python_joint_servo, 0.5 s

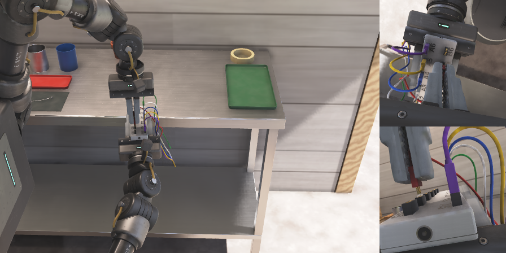R joints 48 -16 -72 78 -7 16 -133, 381 362 166, -12 92 37, 99 13 0, 44. L joints 160 -17 139 131 42 39 89, 379 308 206, 1 -11 -99, -99 -14 0, 4. Torso joints 630. Camera 543 -637 896, -1 80 -60, 100 2 0
right.servo_j([0.845, -0.277, -1.256, 1.362, -0.122, 0.283, -2.315])
right.gripper.move(0.044)
left.servo_j([2.791, -0.295, 2.419, 2.286, 0.736, 0.688, 1.550])
left.gripper.move(0.004)
torso.move(0.630)

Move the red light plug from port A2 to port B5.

right.gripper.move(0.035)
left.servo_j([2.771, -0.296, 2.421, 2.301, 0.733, 0.656, 1.539])
left.gripper.move(0.000)
